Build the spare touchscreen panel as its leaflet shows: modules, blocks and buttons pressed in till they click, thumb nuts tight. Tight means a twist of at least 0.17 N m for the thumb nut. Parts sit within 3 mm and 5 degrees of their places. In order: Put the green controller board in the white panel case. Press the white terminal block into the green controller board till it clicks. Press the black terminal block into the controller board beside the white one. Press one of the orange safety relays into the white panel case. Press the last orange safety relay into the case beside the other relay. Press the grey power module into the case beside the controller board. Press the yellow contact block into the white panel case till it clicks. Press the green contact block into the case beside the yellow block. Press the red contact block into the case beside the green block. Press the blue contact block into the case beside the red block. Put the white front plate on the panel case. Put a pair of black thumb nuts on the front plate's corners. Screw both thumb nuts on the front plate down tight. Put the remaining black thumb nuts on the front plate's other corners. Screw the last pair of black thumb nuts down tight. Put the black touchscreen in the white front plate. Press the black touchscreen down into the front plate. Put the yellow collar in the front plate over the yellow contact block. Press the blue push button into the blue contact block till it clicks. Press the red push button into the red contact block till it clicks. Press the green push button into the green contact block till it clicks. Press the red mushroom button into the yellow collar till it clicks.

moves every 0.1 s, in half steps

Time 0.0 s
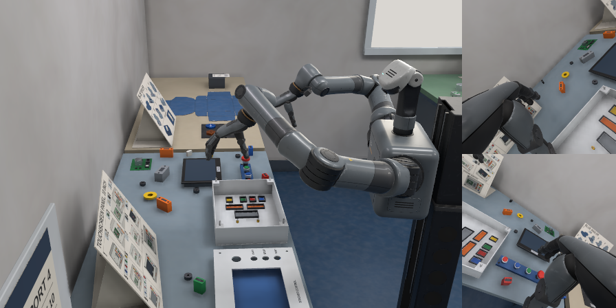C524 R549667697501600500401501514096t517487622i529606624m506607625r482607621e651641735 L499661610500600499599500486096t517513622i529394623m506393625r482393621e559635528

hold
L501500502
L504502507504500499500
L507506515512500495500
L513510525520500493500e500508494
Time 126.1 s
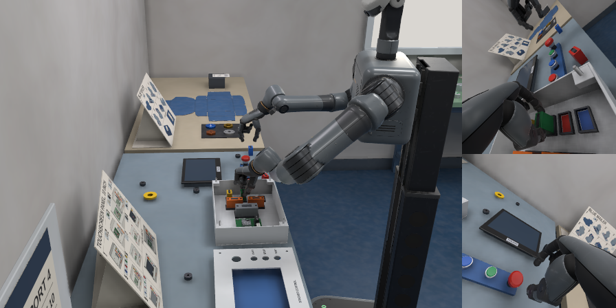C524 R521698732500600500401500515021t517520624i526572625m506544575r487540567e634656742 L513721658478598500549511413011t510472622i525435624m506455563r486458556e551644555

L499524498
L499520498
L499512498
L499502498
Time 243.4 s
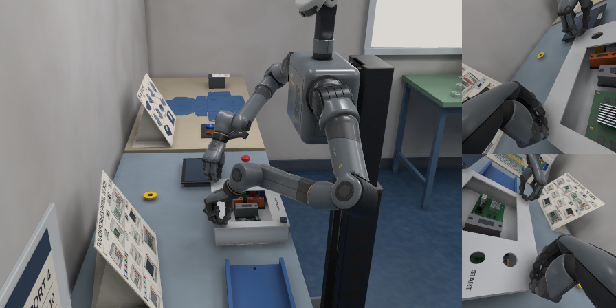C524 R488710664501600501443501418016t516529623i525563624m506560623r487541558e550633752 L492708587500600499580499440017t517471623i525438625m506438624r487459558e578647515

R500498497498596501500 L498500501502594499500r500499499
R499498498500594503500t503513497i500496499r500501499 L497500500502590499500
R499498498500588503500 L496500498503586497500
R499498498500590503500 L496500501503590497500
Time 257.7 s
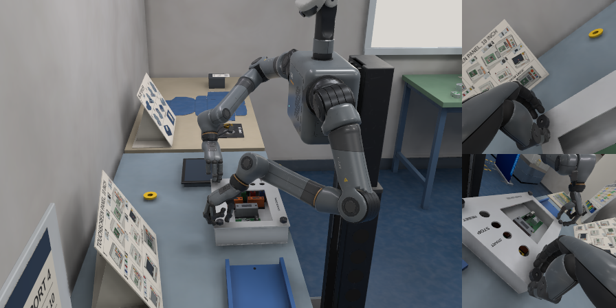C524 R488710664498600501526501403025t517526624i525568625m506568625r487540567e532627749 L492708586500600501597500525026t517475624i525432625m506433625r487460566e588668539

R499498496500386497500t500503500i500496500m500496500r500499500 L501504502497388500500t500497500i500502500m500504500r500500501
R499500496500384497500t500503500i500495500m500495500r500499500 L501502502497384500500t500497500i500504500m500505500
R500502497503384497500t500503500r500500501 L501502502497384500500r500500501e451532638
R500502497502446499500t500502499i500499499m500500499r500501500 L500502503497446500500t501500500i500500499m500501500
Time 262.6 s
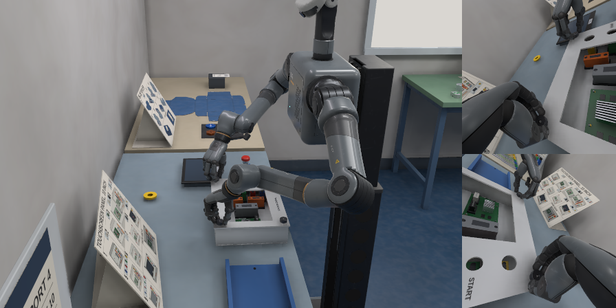C524 R488710664500600501447500415017t518528623i525562624m506562623r487540564e554637751 L492708587500600500584500445018t517470623i525437624m506436624r487460564e576644513

R496500501497564500500r500500497 L498502501500564500500t501489497i500505499m500506498r500500497
R496500501500588500500t499511497i500494498m500496499r500500497 L497500500500586500500r500500497
R494500502500590500500t501512497r500500497 L496500498500588500500r500500497
R495500504498588501500i500495499m500494498r500500497 L493500498502588499500m500504499r500500497e416454500
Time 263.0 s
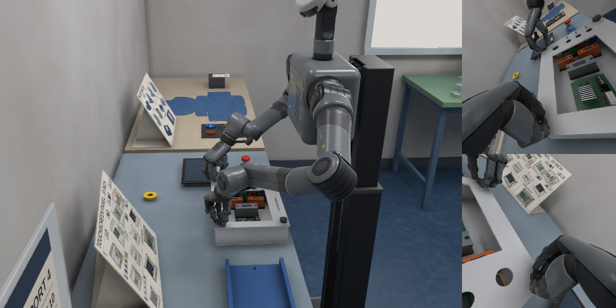C524 R488709664500600500410500457016t515529623i525561624m506563624r487540560e571655740 L492709587500600499542499409016t520470623i525438624m506438623r487460560e559628507

R497500503501592502500 L494500500502592499500
R497502503503596500500t504507499i500497500m500497499r500501498 L494498502502596499500t494490497r500499498
R498502501500602500500t504508499i500495499e521564375 L495498504502604499500
R500502503500610500500r500501499 L497498505503612497500t495492498r500499499
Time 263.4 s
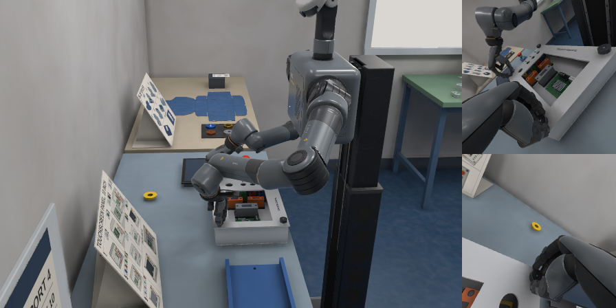C524 R488709664500600499404500529016t514528623i525562625m506561624r487541558e581671715 L491709587499600499472499404016t519469623i525436625m506438624r487459558e543628511

R499500498500614500500t502504499i500497499m500499500 L501498507502618496500t500496499i500503499m500501499
R499500496500614500500t500501500i500500499m500501501r500499501e466530359 L501498507502618499500t503499500i500501500m500499500r500501501
R502500499502584499500t499499499i500501499m500502500r500499501 L501500504499588498500t503499500i500500499r500501501
R502500499502536499500t500499500i500501500m500502500 L501498504499540498500t502500500i500499500m500497501
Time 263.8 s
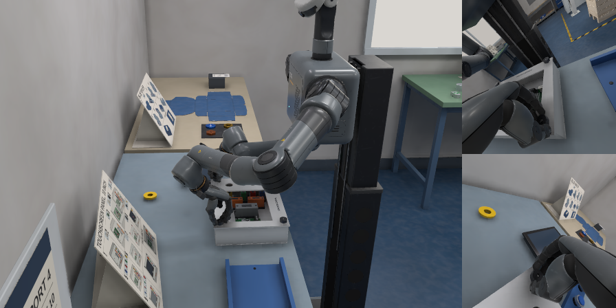C524 R488709664500600500453500588019t514527623i525563624m506563625r487541558e576678687 L491709587500600500412500453019t522471623i525435625m506438624r487459558e528633522

Rt500498499i500502500m500502499 Lt500501500i500498500m500497501
Rt500497500i500503501m500503500 Lt500503499i500497500m500496500
Rt501493500i501510500m500508500r500500503 L501500502t497507500i501493500m500492500r500500503
Rt502495501r500499505 Lt495508500m500492500r500501505
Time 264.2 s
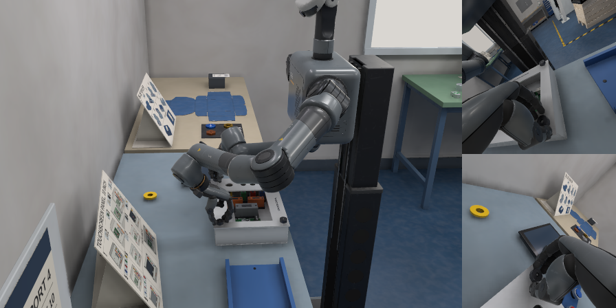C524 R488709664500600500456500590027t514524623i525568625m506567624r487540559e575678685 L492709588500600500410500457027t522475623i525432624m506433624r487460559e527633523

Rr500499506 Lr500501506
Ri500501500m500502500r500500505 Lt497502500i500498500r500500505
R501498502500472500500t501500500 L500498500500472500500t499499500
R500496503500428500500 L499496498498428501500r500499502
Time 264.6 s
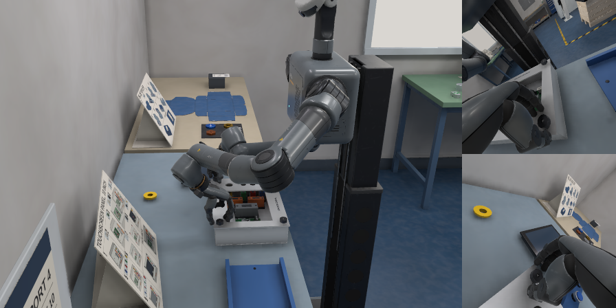C524 R488709664500600500448500586035t516521624i526573625m506572624r487540566e576678688 L491709588500600500414500449037t517480623i526427625m506427624r487460566e528633522

R501496502500402500500r500500501e529478622 L502496499498402501500e564480449
R503496500500396500500 L503498497500396500500
R503498500500394500500e508452634 L502500499500394500500
R498500501498394501500 L499502498498394501500
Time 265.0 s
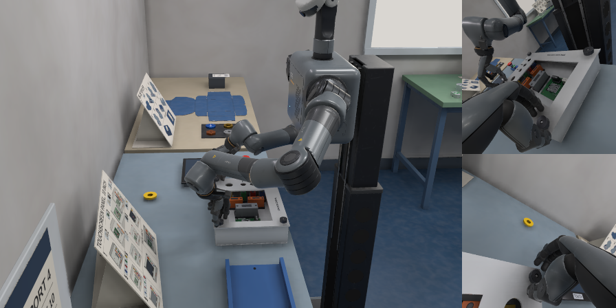C524 R488709664500600501403500525035t517521624i526573625m506573624r487540566e580671715 L491708587500600499474499403036t517479623i526427625m506427624r487460567e543628511

R498500501498398501500 L499502498500398503500
R500498500500404500500 L502500499501404502500e591520484
R500498500500406500500 L503498500501406502500e604556499
R499498498499408498500 L503500500500408503500
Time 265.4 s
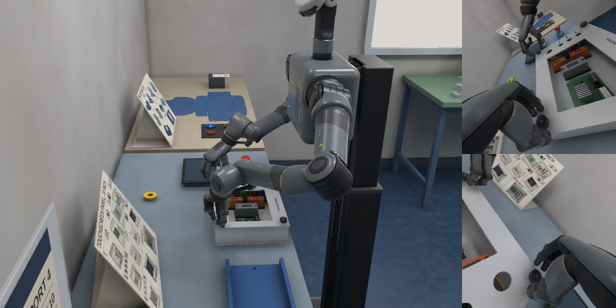C524 R488709664500600501412500452035t517521624i526573625m506573624r487540566e571654740 L491708587501600499546499411036t517479623i526427625m506427624r487460567e562632508

R499498498499410498500t500503500i500497500m500498500 L501500502500408503500t500498500i500502500m500502500e602590537
R498500501499410498500t500509500i499492500m500492500 L500502500500408503500t500492500i499508500m500508500
R497502505499412498500t500512500i499488500m500489500 L500502497497410503500t500488500i499511500m500512500
R497502505499414498500t500512500i499488500m500489500 L500502497497410503500t500489500i499512500m500512500
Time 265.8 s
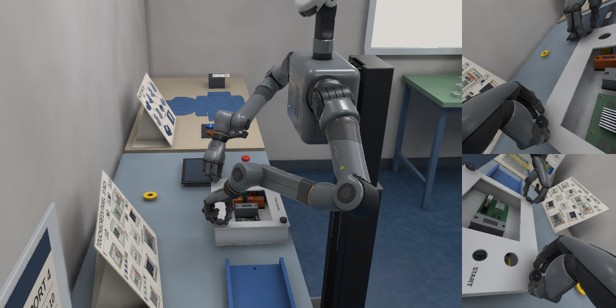C524 R488710664500600501463501407022t517527624i525566625m506566624r487540566e548632752 L492708587501600500592499460023t517473624i525434625m506434625r487460567e582652519

R496502501499412498500t500504498i500499499m500501499 L502504499497408503500t500498499i500501499m500501499
R497500497499422498500t502517494i500494497m500497497r500501498 L500504500497420500500t502485494i500505497m500505496r500500498
R499498498499458498500t504529487i499486493m500491494r500500497 L502504499497456500500t504471487i499512494m500511493r500500497
R500498497499488498500t504534484i499482493m500487494 Lt505465484i499517494m500515493
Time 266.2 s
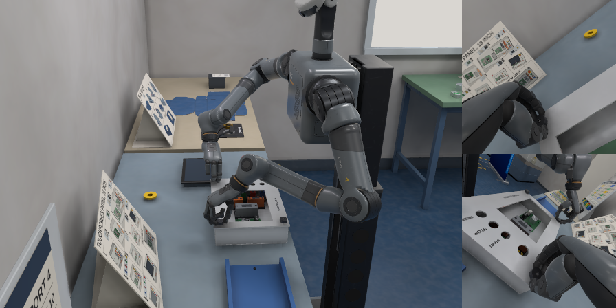C524 R488710665499600500514500401015t517532623i525565624m506561622r487541565e535627750 L492709587500600500599500513016t515469622i525437623m506438623r487459565e590666538

Rt504535483i498478491m500486494r500500497 L500500497r500500497
Ri498478492r500500497 Lt507466484i498519494m500516493r500500497
Rr500500497
Rr500500497 Lt508466484r500500497
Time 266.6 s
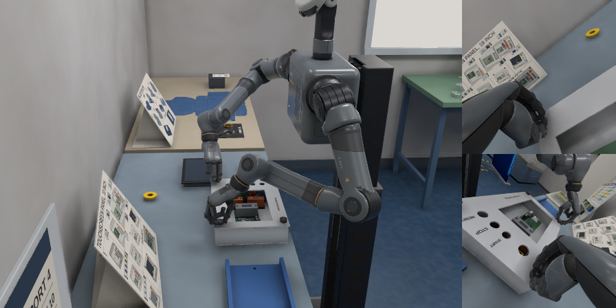C524 R488710664500600500514500401014t517532623i525564624m506560622r487540561e535628750 L492709587500600500599500513015t515469622i525437624m506438623r487459561e590666538

hold
R500498497500514500500r500501497 L500500497500514500500
R500498497500550500500 L499500498502550499500t508465483i499518492r500499498e483460436
R499498498500578500500e558510516 L499500498502578499500
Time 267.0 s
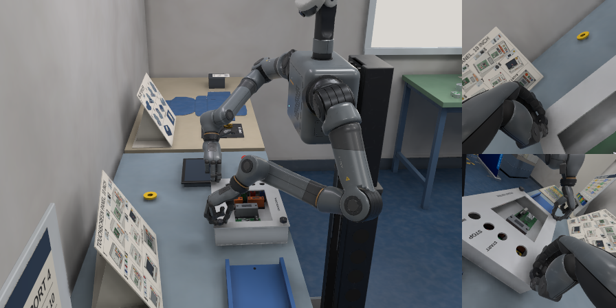C524 R488710665500600500497500400013t515532623i525564624m506561623r487541558e538627751 L492709587500600500600500496014t517469622i525437624m506439623r487459559e588662532

R499498496500586500500t506532485i498480492m500487494r500501499 L498500501502588499500
R499498496498582501500t509534484i498480492m500486493 L500500503502582499500t502466484i498520492r500499498
R499498498498552501500 L500500503502550499500
R499496498498518501500t514535484i499483494r500501499 L501498504500518500500
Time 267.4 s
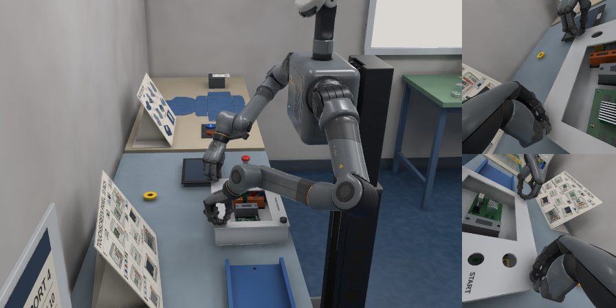C524 R488710664500600500446500416011t509532622i525562624m506559622r487542557e552635752 L491709586500600499584500445013t524468622i525436624m506441623r486458557e578647515

Lt496466484m500511494r500499500
Rt516533484m500489494
R500498497500498500500t512525491i499487495m500492496 L501498504503496500500t495474490i499516495m500508496
R500498497500482500500t504509498i500495499m500497499 L502498506503482500500t498491498i500506499m500503499
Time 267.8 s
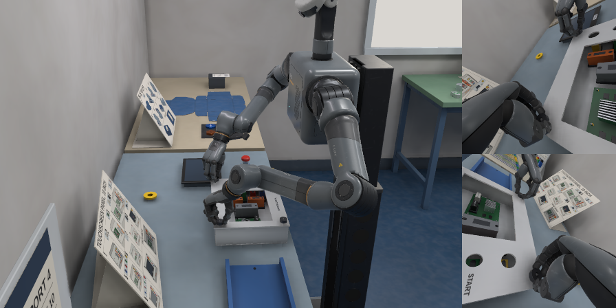C524 R488710664500600500446500416011t511532622i525562624m506558622r486543556e553635752 L492709586500600499583500445013t524468622i525436624m506441623r486457556e578647515

R500496497500468500500t499500500i500500499m500501500 L502500506502468499500t500501500i500499500m500499500r500501500
R502498499500476500500t498499500i500501500m500502501 L500500506502476499500
R502498499t499499499i500502500m500503500 L501500504500490500500t501501499i500498499m500498499
Rt499499499i500502500m500503500 Lt501501499i500497500m500497500
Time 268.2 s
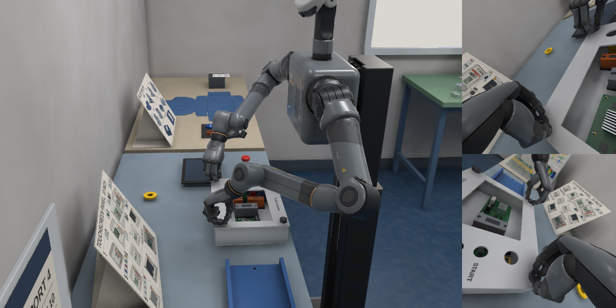C524 R488710664500600500460500408016t509529623i525564624m506560623r486543556e547630753 L491709587500600500591500459018t524471623i525435624m506439623r486458557e582652519

R501498502t501495499i501505500m500507500r500499502 L501498502t500505499i501494500m500492500r500500501
R500490500t505491500i501507500m500511501r500499505 L501490502t496508501i501494501m500489501r500501505
R500480500t506493501r500500506 L500480500t494506501i500496500m500490501r500501505
R500464500t505496502m500505502r500499505 L500464500m500496501r500501505
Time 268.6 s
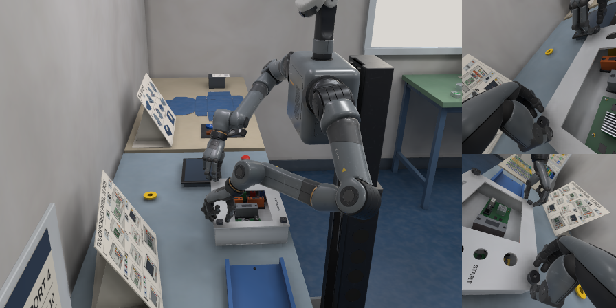C524 R488707664500600500460500409032t513522622i526571624m506571623r487542560e547629753 L492706587500600500591500459033t521478623i526428624m506428624r487459560e582652519

R499456508500498500500t503500501m500501501r500499505 L498454507t496501501r500501505
R490478545497490500500r500499504 L492468543r500501505e465518511
R480506585494484502500t501500500i500502500m500501500r500499503 L484488584500502500500t499502500i500498500m500499500e444552542
R472518607493482504500t501493500i501507500m500507500e509440511 L477498603501512502500t499507500i501493501m500493501e434558552
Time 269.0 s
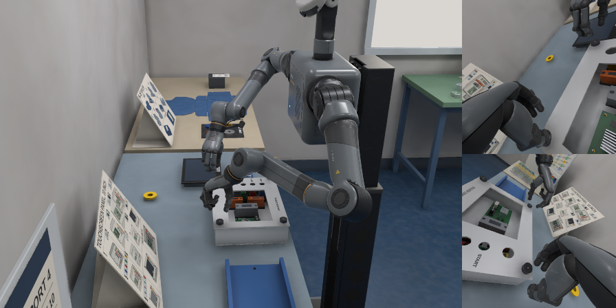C524 R486703673499600498466498406034t516521623i526572624m506572624r487541566e547615756 L490700596500600500591500459035t517479624i526428624m506428624r487460566e575656522

R472520610491482502500t501488500i501512500m500512500e521484506 L477500606503526503500t500512500i501487501m500487501e429540543
R475520607491480502500t500487500i501513500m500513500e524510504 L481500605502536506500t500513500i501487500m500487500
R475520610491478502500t500491500e513522500 L480500610506542508500
R473520617490478501500 L480500616508544506500
